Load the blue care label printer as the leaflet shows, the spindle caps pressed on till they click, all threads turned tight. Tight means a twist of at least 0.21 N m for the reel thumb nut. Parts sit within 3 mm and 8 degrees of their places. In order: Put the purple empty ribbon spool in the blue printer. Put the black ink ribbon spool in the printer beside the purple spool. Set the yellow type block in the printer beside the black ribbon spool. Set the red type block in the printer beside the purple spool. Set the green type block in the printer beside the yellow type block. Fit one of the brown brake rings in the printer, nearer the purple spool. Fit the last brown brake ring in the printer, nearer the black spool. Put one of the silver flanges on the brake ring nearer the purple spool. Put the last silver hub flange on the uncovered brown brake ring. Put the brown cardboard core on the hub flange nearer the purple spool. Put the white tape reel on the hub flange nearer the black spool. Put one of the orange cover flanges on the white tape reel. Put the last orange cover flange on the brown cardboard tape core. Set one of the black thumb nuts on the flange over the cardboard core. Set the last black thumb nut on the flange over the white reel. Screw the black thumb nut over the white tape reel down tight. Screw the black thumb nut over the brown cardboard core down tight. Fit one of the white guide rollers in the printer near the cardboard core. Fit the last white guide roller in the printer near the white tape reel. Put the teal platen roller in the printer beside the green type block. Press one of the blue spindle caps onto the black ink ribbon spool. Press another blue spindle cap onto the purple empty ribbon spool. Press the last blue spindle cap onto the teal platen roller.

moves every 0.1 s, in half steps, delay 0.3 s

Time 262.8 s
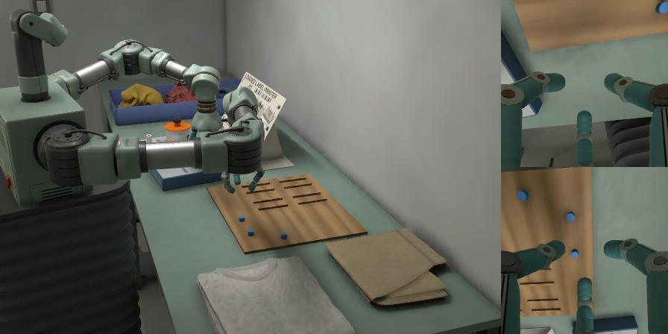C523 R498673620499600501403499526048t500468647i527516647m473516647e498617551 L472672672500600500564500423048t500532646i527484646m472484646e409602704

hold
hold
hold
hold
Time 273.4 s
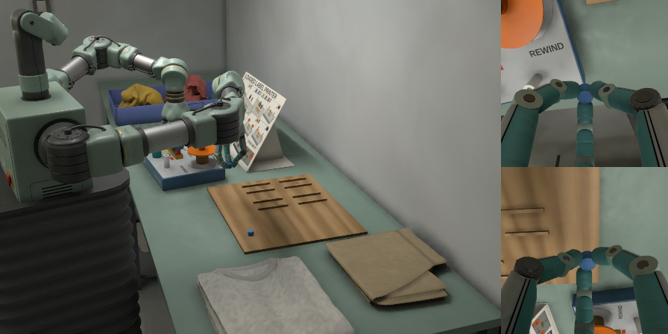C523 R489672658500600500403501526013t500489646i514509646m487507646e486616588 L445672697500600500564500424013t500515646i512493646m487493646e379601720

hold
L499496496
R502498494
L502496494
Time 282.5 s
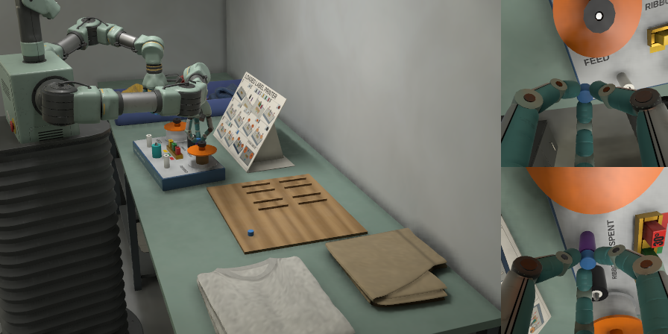C523 R458685751499600507404497527018t500486646i516511646m485508646e454627676 L414672789500600500563500423013t500515646i512494646m488493646e349601812

R551436350494500500500t500495500 L646498404
R555466335494500500500 L646528404
R553490340494500500500 L629552414
R541506372492500500500 L596562437
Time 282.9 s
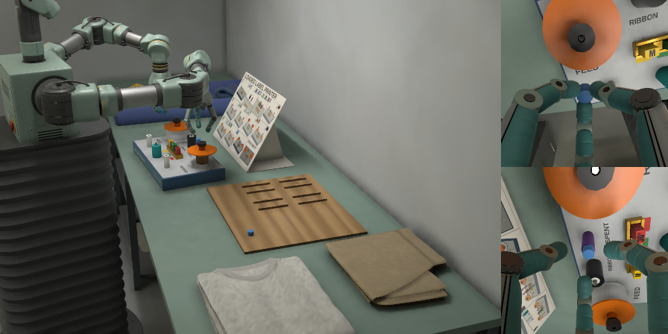C523 R460673744500600506404499527046t500470647i527516646m474515647e458618669 L423670784500600500563500423013t500515646i512494646m488493646e358599808

R527516406492500500500 L565558457
R513514445 L535538478
L515520492
hold
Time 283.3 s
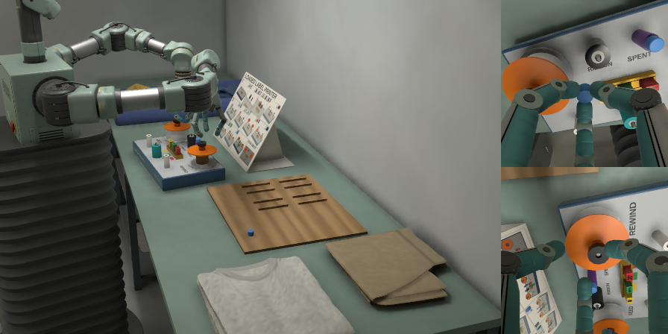C523 R469670719500600503404499527048t500468647i528516646m473516647e464615648 L444676770499600500563501423013t500515646i512493646m487493646e380604795

hold
hold
hold
hold
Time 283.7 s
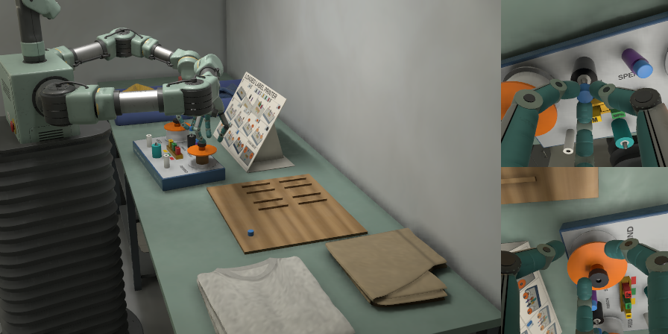C523 R471672713500600501404500527048t500468647i528516646m473516647e465615642 L449681767500600500563501423013t500515646i512493646m487493646e384608792

hold
R498498501 L496498501
hold
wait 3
L498498499495500503500t500489494i486508492m513508492
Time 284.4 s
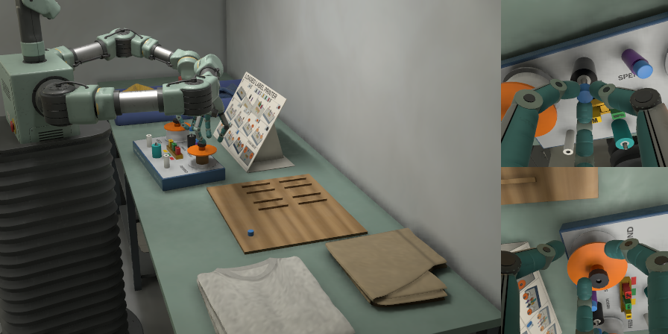C523 R471672713500600500404500527048t500468647i528516646m473516647e465615642 L449681767500600500563500423013t500515646i512493646m487493646e384608792

L499500502489500510500t500488494m514508492
L499504502484500512500i485508491
L499506502
L498510501
L498512499
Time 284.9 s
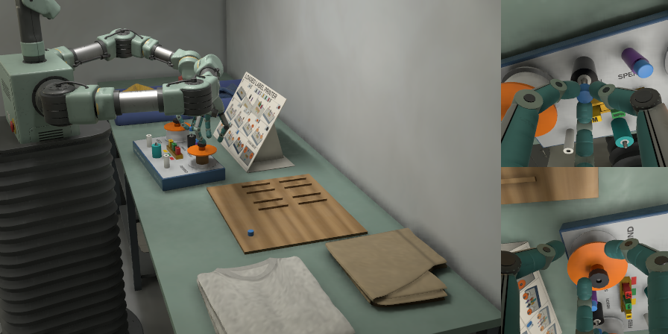C523 R471672713500600500404500527048t500468647i528516646m473516647e465616642 L449681768498600498563500423012t500514645i512493646m487493646e384608792

L496512499
L496512499
L498512499
L498514499
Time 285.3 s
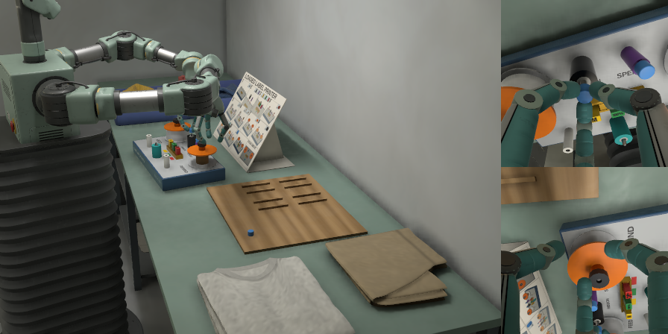C523 R471672713500600500404500527048t500468647i528516646m473516647e465616642 L449683768494600493563498423012t500514645i512493646m487493646e385610791

L498514499
L496514499
L496514499
L496514499
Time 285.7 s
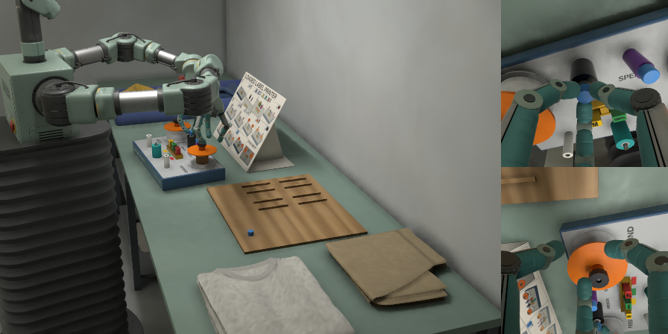C523 R471672713500600500404500527048t500468647i528516646m473516647e465616642 L449686768494600493563498423012t500514645i512493646m487493646e386611791

L496518499
L496520499
L496520501
L498520501
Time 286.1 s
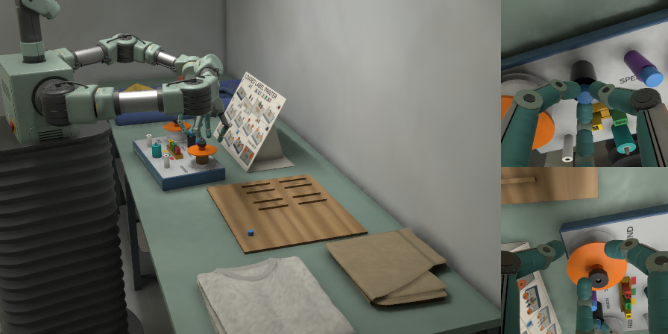C523 R471672713500600500404500527048t500468647i528516646m473516647e465615642 L449687768495600493563498423012t500514645i512493646m487493646e386613791

L498498499i487508493m515509492
Lt500490495i486508492m516509491
hold
hold
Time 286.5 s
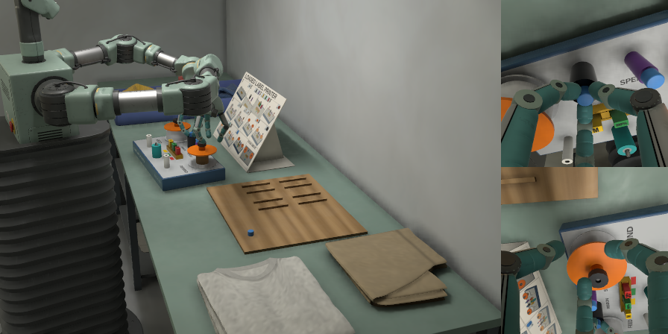C523 R471672713500600500404500527048t500468647i528516646m473516647e465616643 L449688768495600493563498423012t500514645i511493645m487493646e386613791

hold
hold
R514496454 L496502501t500495498i493505496m508505496
R531498409 L496500501t500499500i499500500m501500500
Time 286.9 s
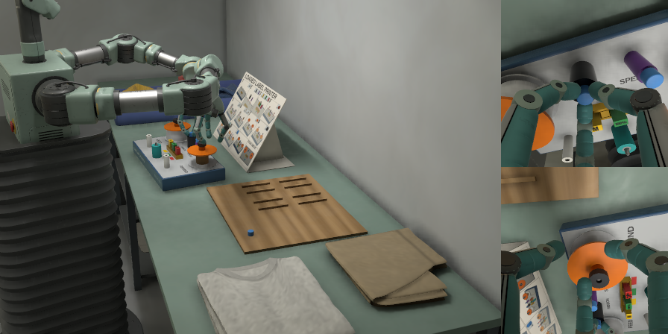C523 R471672713500600500404500527048t500468647i528516646m473516647e465616643 L449687768494600493563498423012t500514645i511493645m486493646e386613791

R548506360 L496492499t500501500i501499500m499499500
R557516335 L496482499t500502500i502498500m498498500
R560526323 L496468499t500503500i503498500m497498500
R561532320 L496458499
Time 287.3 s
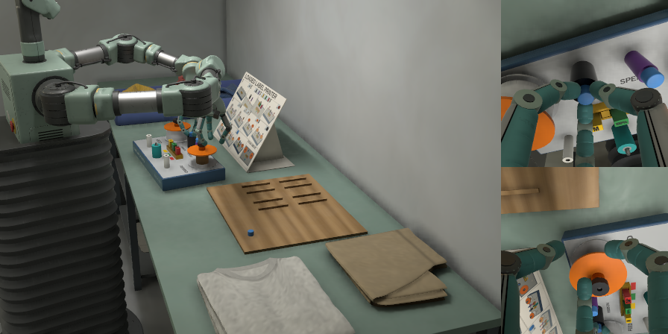C523 R473672709500600500404500527048t500468647i528516646m473516647e465615638 L449687768495600493563498423014t500515646i511493645m486493646e386613791

R559536319 L496464499i503499500m498499500
R561538320 Lt500502500i503499501
R561542320 Lt500502500i503499501m499499500
R560544322 Lt500502501
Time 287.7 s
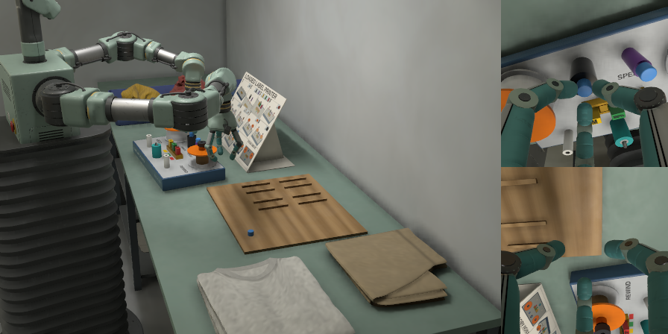C523 R484676679500600501404500527048t500468647i528516646m473516647e464617614 L449683768494600493563498423021t500518646i514491645m483490647e385611791

R560548323 Lt500502501i502499501
R559550325
R554550336
R548548353
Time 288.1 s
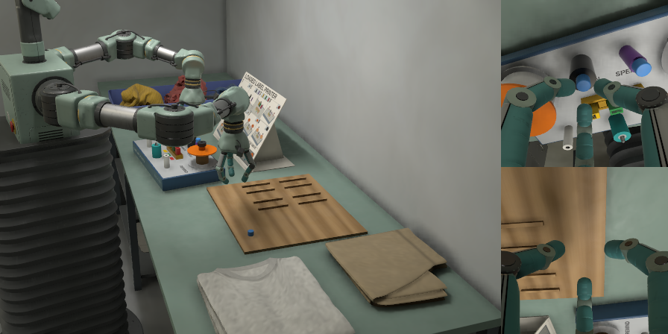C523 R494683651500600501404500527048t500468647i528516646m473516647e457619593 L449681767494600493563498423025t500520646i517490646m482489647e385609791

R536542390
R525534424
R513520458
hold
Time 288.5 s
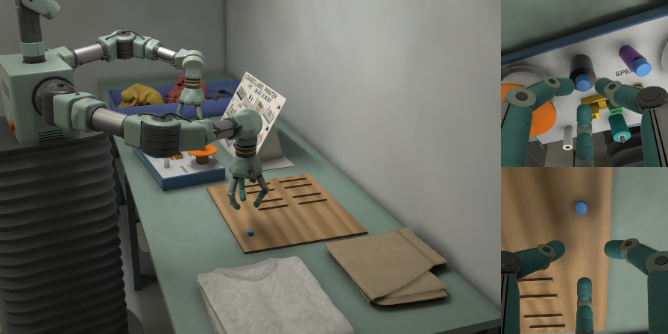C523 R503691627500600501404499527048t500468647i528516646m473516647e450622581 L449681767494600493563498423027t500521647i518489647m482489647e385609791

hold
hold
hold
hold
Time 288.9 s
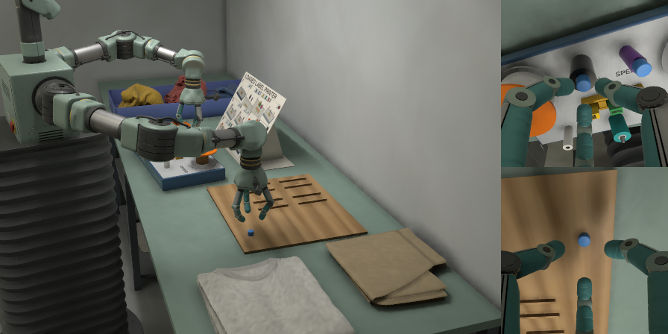C523 R505695619500600501404500527048t500468647i528516646m473516647e448624579 L449681768494600493563498423027t500521647i518489647m482489647e385609791

hold
R495496503
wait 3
R498514501t500504500i497498500m504498500 L489478510
R498532501t500505500i496498500 L480458521502500499500
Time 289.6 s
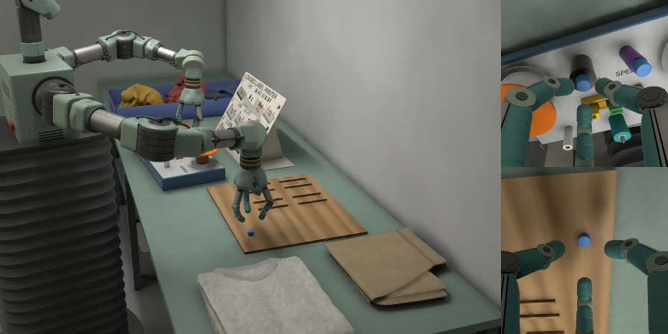C523 R505695619500600500404500527048t500468647i528516646m473516647e448624579 L449681768494600493563498423027t500521647i518489647m482489647e385609791

R498550501t500505500m504497500 L464440542
R498554501t500505500i496498500m504497500 L451434559503500497500
R496550501t500505500i496498500m504497500 L438444577
R496540501500500500500t500505500m504498500 L432458585502500499500
R496530501t500505500i496498500m505498500 L426476590502500499500
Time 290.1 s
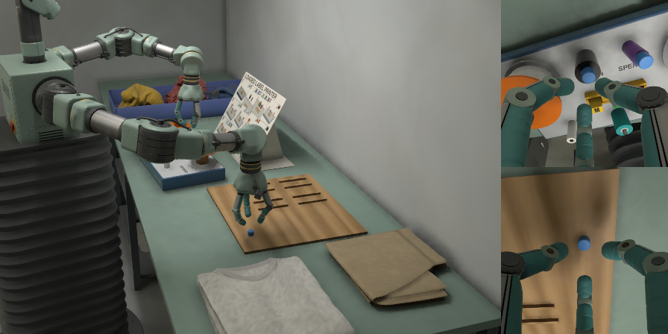C523 R505699619500600500404500527040t500473647i525514646m476514647e448625579 L447677770495600494563499423027t500521647i518489647m482489647e383606793

R498520501t500505500i497498500m505498500 L426488592504500499500
Rt500505500i497498500m505497500 L423496593505500497500
Rt500505500i496498500m504497500 L425504594
Rt500505500i496498500m505497500 L426518590503500497500
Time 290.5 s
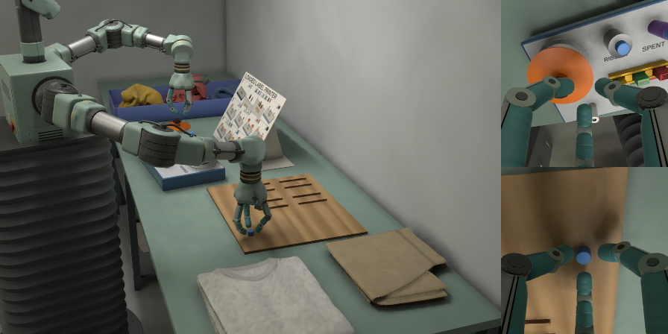C523 R505706619500600500404500527031t500478647i521512646m480511647e449628581 L439670780496600495563499423027t500521647i518489647m482489647e372601801

Rt500505500i496498500m505497500 L432534585
Rt500505500i496498500m505497500 L439548573503500497500
Rt500501499i499499499m503499498 L449554561
Rt500505497i494496497m507496496 L461548543503500497500
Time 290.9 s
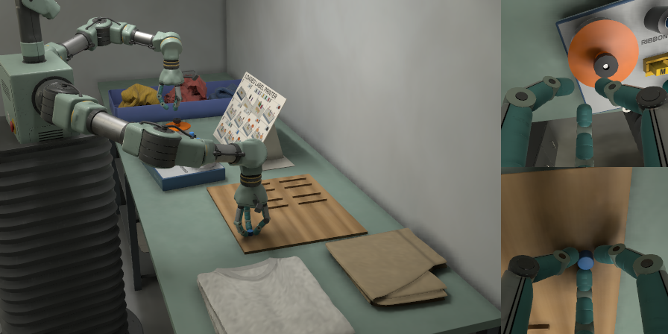C523 R505708619500600500404500527019t500484647i517510646m485508647e449629581 L428670795497600497563500423027t500521647i518489647m482489647e359601808

Rt500508495i489493494m511494493 L474538528
Rt500510495i487493493m512493493 L486522515502500499500
hold
R498488499
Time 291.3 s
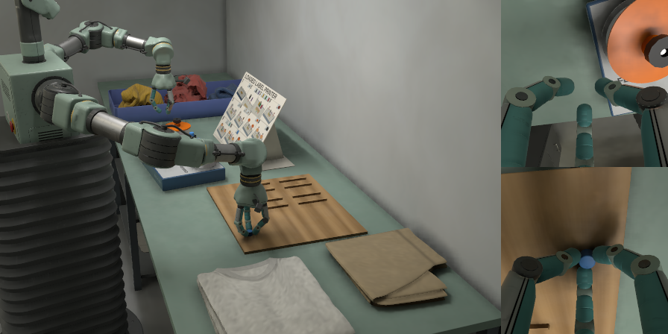C523 R505708620500600500404500527014t500487647i516509646m488507647e449629581 L418678807499600499563500423027t500521647i518489647m482489647e350605813

R498472499t500508496
R498438499i489493494
R494408507
R471402540500496500500
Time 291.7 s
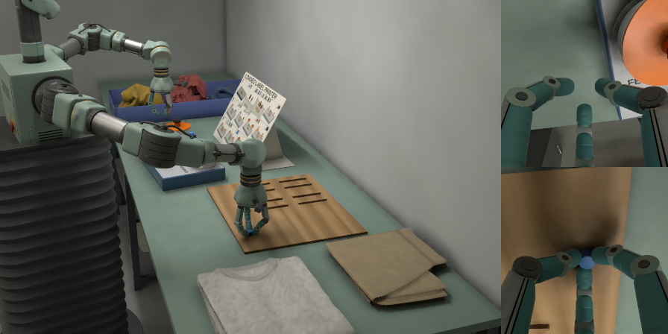C523 R505708620500600500404500527013t500488646i515509646m489506646e449629581 L417681809499600500563500423027t500521647i518489647m482489647e348607814

R444414578500492500500t500507497i490495495m510495495
R416438618498488501500t500505497i492496496m508496496
R400452643498486501500e526484536
R392462657499486502500t500507497i491494495m509496495e537490555
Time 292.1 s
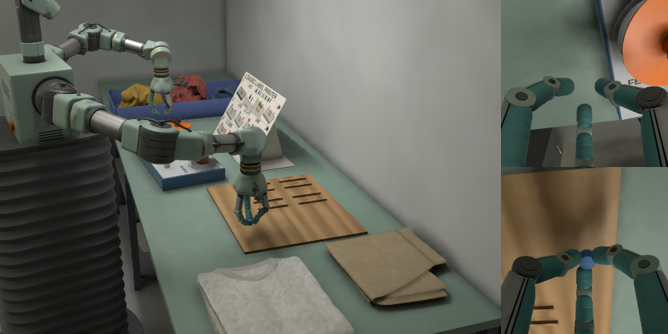C523 R505699620500600500404500527013t500488646i515509646m489506646e448625579 L417681809499600500563500423027t500521647i518489647m482489647e348607814

R387468660500486500500t500506498i492495496m508496496e543488570
R387472660500486500500t500507497i491495495m509496495e548494583
R385474660500486500500t500508496i489494494m510495494
R387474660502486501500t500507496i490495495m509496495
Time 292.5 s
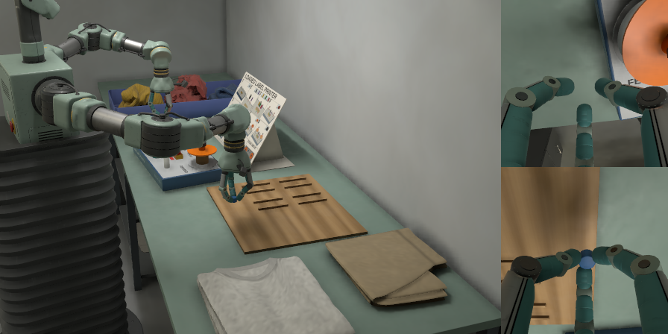C523 R491689640500600499402500520013t500487646i515509646m489506646e451622583 L417681809499600500563500423027t500521647i518489647m482489647e348607814

R386476662501486502500t500506497i492495496m507496496
R387478660501486502500
R387480660499486502500
R387480660500486500500
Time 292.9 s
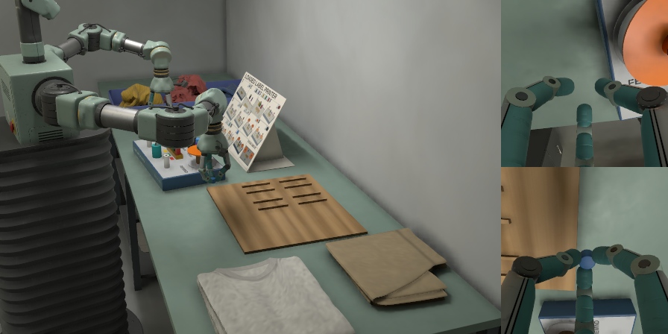C523 R474685665501600499401501513013t500488646i515509646m489507646e458621597 L417681809499600500563500423027t500521647i518489647m482489647e348607814

R384480662500486500500
R384482662502484501500
R384484662502486501500
R387488660502486501500
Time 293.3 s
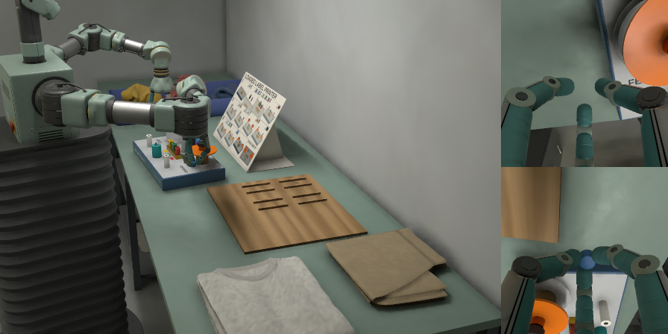C523 R457682690500600499400500506013t500488646i515509646m488507646e465622620 L417681809499600500563500423027t500521647i518489647m482489647e348607814

R387492658502486501500
R394494650502486501500
R401498637502486501500
R419506611502486501500i490495495m509496496
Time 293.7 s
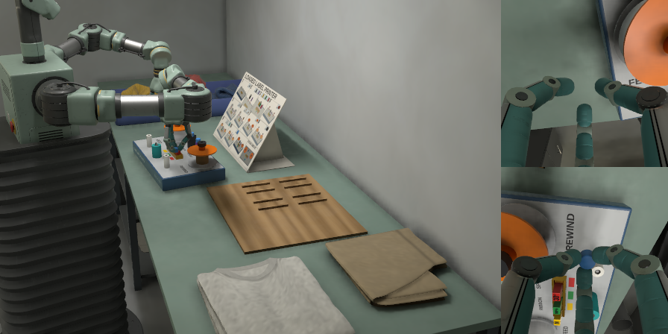C523 R442680712500600499400500499013t500488646i515509646m488507646e464622650 L417681809499600500563500423027t500521647i518489647m482489647e348607814

R438512583502486501500i491495496m508497497
R462510548m508496496
R482506522m508496496
R492500506t500505498
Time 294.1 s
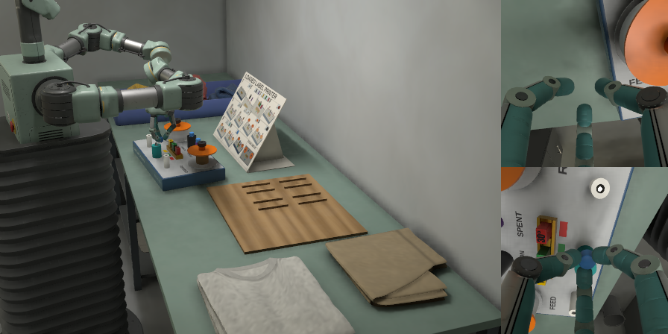C523 R424680738500600499400500490013t500488646i515509646m488507646e455622675 L417681809499600499563500423027t500521647i518489647m482489647e348607814

hold
hold
hold
hold
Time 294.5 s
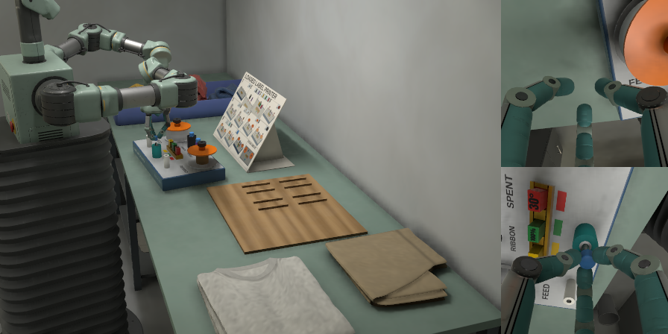C523 R419682744500600500401500486013t500488646i515509646m489507646e451623682 L417681809499600500563500423027t500521647i518489647m482489647e348607813

hold
R502498494
R502498492
hold
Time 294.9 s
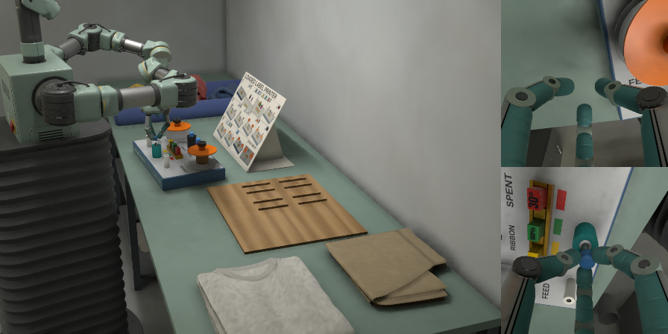C523 R419682744500600500401500486013t500487646i515509646m488507646e451623682 L417681809499600499563500423027t500521647i518489647m482489647e348607813

hold
hold
hold
R501498496502498501500t501507496i489494494m510495495
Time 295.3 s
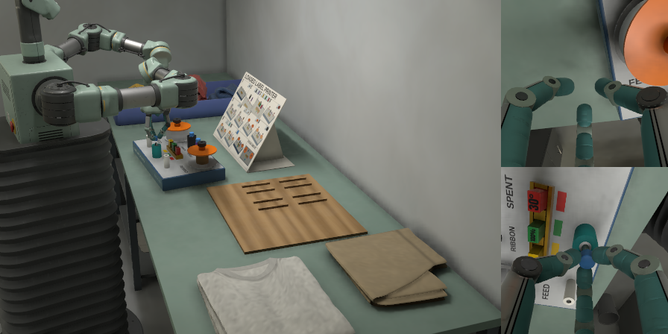C523 R419682744500600500401500486013t500487646i515509646m488507646e452623681 L417681809499600499563500423027t500521647i518489647m482489647e348607813

R503500497505498503500t501508496
R505504497507500506500
R503508497505500505500i489493494
R501512496
R499514498
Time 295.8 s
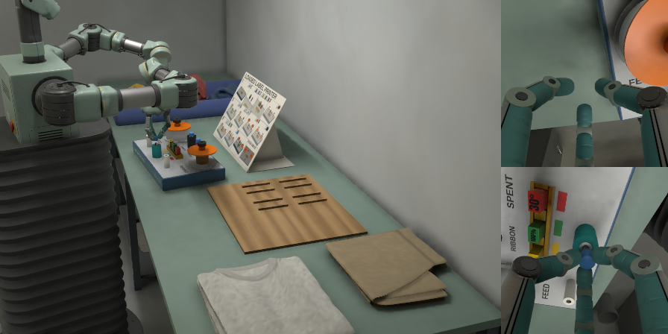C523 R420682744499600501401499485013t500488646i515509646m489507646e452623681 L417681809499600499563500423027t500521647i518489647m482489647e348607813

R499514498
R499514498
R499514498
R499514496
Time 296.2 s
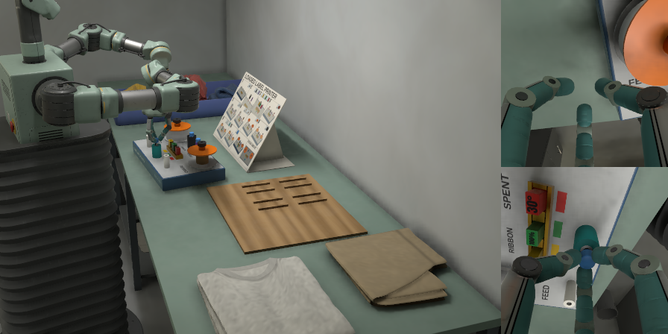C523 R420684744497600502401497485013t500488646i515509646m489507646e453625679 L417681809499600500563500423027t500521647i518489647m482489647e348607814

R499514496
R499514496i488493494m511495494
R499516496t501509496i487492493m513494493
R499518496t501510495i485491492m515493492
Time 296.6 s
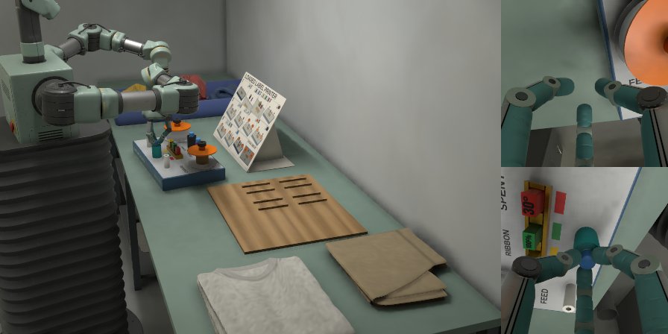C523 R420686744497600503401497485013t500488646i515509646m488507646e453627679 L417681809499600499563500423027t500521647i518489647m482489647e348607814

R501518496t501511495i484491491m516492491
R501518496t501510495
R501498498500500500500t501510495
R499498496t500510495i485491492m516491490
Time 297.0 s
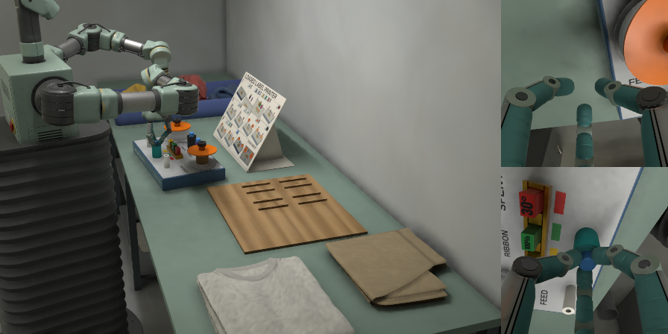C523 R420687744497600503401497485012t500489645i515509645m489507646e452628679 L417681809500600500563500423027t500521647i518489647m482489647e348607813

hold
hold
hold
hold
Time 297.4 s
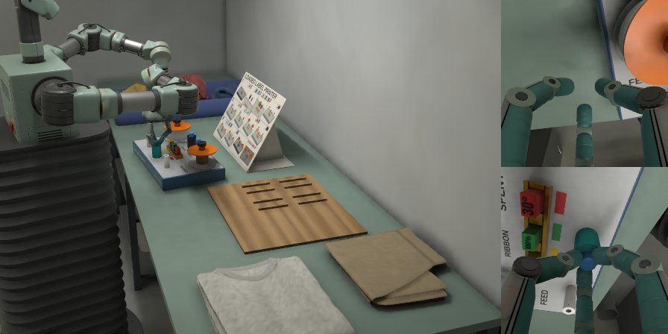C523 R420687744497600503401497485012t500489645i515509645m488506646e452628679 L417681809499600499563500423027t500521647i518489647m482489647e348607813

Rt500509496i487492494m514493492 L488478491
Rt500504498i494497498m506497497 L476460483
R499494496t500499500i501500500m499500500 L457438474
R499482496t500498500i501501500m498501500 L443424466
R499468496t500497500i502501500m498501500 L432418461
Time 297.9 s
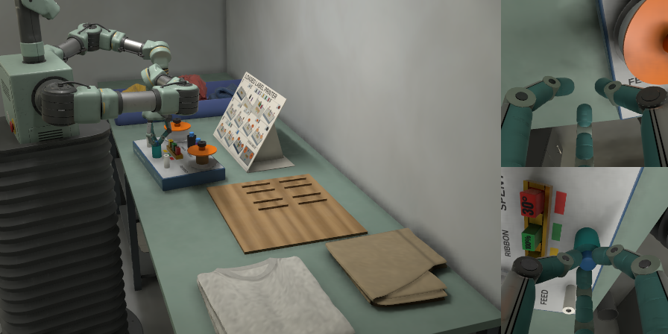C523 R420687744497600503401497485012t500489645i515509646m488506646e453628679 L416680809499600499563500423027t500521647i518489647m482489647e348607814

R497452495t500496500i503502500m497502500 L428418458
R483424487498500499500t500496500m497502500 L425420455500500500500
R466400479t500495500i502500500m496502500 L423424455
R448382470497500497500t500496501i500499501m497502500 L426432458
